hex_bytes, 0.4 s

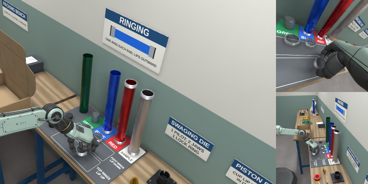R -102 885 803, 1 100 0, 97 -1 24, 50, tips 19 23 149, 31 92 150, 8 92 150, -13 48 74. Camera 918, 10 55 83, 98 -18 0

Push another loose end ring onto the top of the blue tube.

91C8AB43A5D090380DB1A8017F880C8008008008008008008008107CE
